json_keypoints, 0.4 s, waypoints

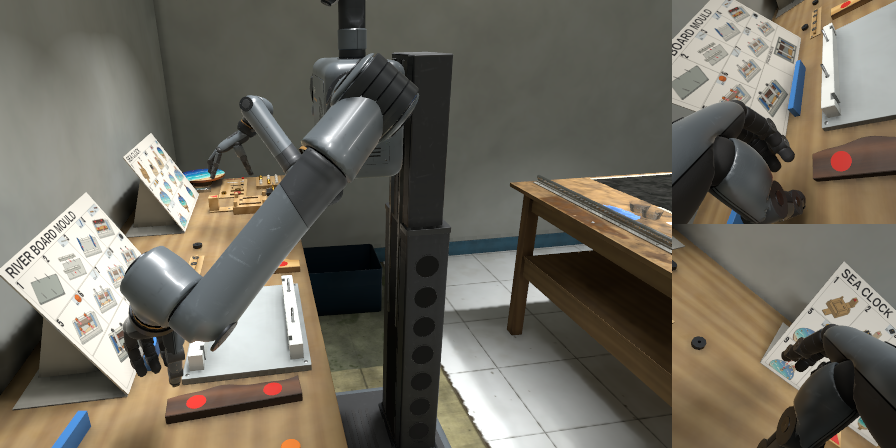R 373 -403 196, 0 0 -100, 100 0 0, 96, tips 17 -13 122, 29 106 123, 6 107 125, -18 107 121. L 426 501 134, -1 -2 -100, -51 86 -1, 30, tips 17 -23 123, 26 -70 124, 6 -70 124, -15 -71 121. Base. Camera 257 1125 590, -13 -92 -36, -99 15 -2
{"right": {"points": [372.8, -403.2, 315.6, 314.8, -403.2, 195.6, 430.8, -403.2, 195.6], "thumb": [16.8, -12.7, 121.9], "index": [29.1, 106.0, 123.5], "middle": [5.6, 107.0, 124.6], "ring": [-18.0, 106.8, 121.1]}, "left": {"points": [427.6, 502.6, 254.3, 413.6, 522.3, 134.1, 439.2, 479.1, 134.5], "thumb": [16.7, -23.4, 123.4], "index": [25.6, -70.0, 124.3], "middle": [5.6, -70.1, 124.4], "ring": [-14.7, -71.2, 121.3]}, "base": [0.0, 0.0, 0.000]}

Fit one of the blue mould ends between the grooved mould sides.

{"right": {"points": [372.6, -403.2, 315.3, 314.6, -403.2, 195.3, 430.6, -403.2, 195.2]}, "left": {"points": [518.3, 518.4, 254.8, 497.6, 531.0, 134.6, 540.0, 503.5, 135.1], "thumb": [16.9, -23.0, 123.4], "index": [25.7, -70.2, 124.3], "middle": [5.6, -70.3, 124.5], "ring": [-15.1, -71.1, 121.4]}}
